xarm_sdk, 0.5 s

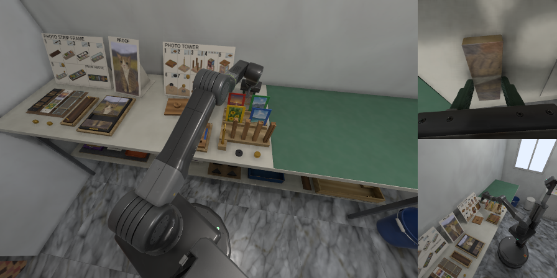R 207 -844 29, 18 -41 -90, 91 41 0, 48. Camera -123 -61 646, 38 -45 -81, -77 -64 0
arm.set_servo_cartesian([207.2, -843.7, 28.6, -179.9, 26.4, 114.2])
arm.set_gripper_position(371)

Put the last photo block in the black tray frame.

arm.set_servo_cartesian([205.4, -833.4, 95.0, -179.9, 26.3, 114.7])
arm.set_gripper_position(307)
